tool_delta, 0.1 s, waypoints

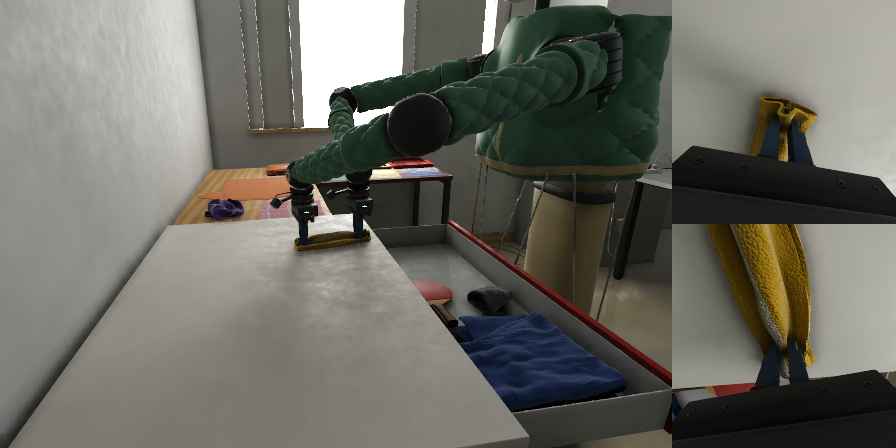R 63 442 1225, 0 100 0, -29 0 96, 12. L -107 442 1172, 0 100 0, -29 0 96, 12. Base. Camera 1285, -1 32 95, 100 2 0

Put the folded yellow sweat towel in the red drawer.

R499499491501500500494 L500501492500500500495 B500499500
